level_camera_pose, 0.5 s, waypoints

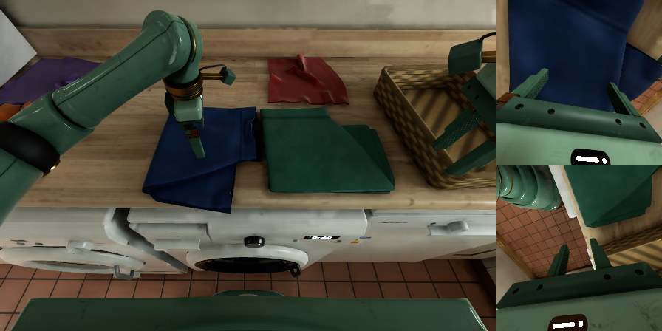R 308 250 188, 0 100 -1, 12 1 99, 41. L -118 373 343, 1 100 0, 14 0 -99, 110. Base. Head 0 56. Camera 1339, 0 83 56, 100 0 0
R577563297500600499512501599041 L470593336501600500514500401110 B500500500 E500500

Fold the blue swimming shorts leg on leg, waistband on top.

L470599336501600500496500400110
